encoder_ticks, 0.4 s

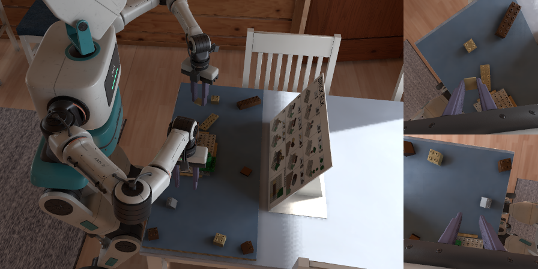R joints 94 49 -102 122 -93 81 -10, 372 -181 85, 0 0 -100, -99 11 0, 45. L joints 97 51 -103 117 -90 81 -54, 402 208 96, 0 1 -100, 87 -49 0, 31. Torso joints 297. Base. Camera 438 -1028 1224, -1 68 -73, 100 3 1
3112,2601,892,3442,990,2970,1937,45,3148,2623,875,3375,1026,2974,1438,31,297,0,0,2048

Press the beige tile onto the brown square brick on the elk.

3111,2602,892,3441,989,2969,1937,45,3168,2455,929,3357,1077,3005,1765,21,297,0,0,2048
